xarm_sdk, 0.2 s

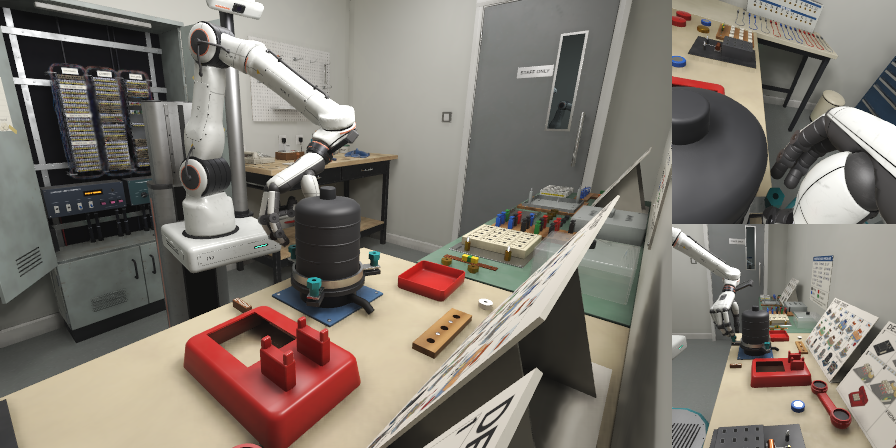R 490 41 111, 24 -8 -97, -31 -95 1, 34, tips 21 39 177, 34 94 178, 9 94 178, -14 57 94, -30 55 85. Base. Camera 1123 -361 361, -74 61 -29, 63 77 1
arm.set_servo_cartesian([489.8, 40.6, 110.6, 179.7, -14.7, -17.9])
arm.set_gripper_position(210)
arm.move_thumb(21.0, 38.8, 176.7)
arm.move_index(33.6, 94.0, 177.8)
arm.move_middle(8.6, 93.7, 177.7)
arm.move_ring(-14.1, 57.3, 93.6)
arm.move_little(-30.4, 55.4, 84.6)
base.move(0.0, 0.0, 0.0)

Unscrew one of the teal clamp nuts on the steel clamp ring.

arm.set_servo_cartesian([491.2, 40.2, 97.0, 179.6, -14.7, -17.8])
arm.set_gripper_position(199)
arm.move_thumb(21.0, 39.7, 176.7)
arm.move_index(33.6, 93.1, 177.8)
arm.move_middle(8.6, 92.8, 177.7)
arm.move_ring(-14.1, 57.3, 94.3)
arm.move_little(-29.9, 55.2, 85.3)
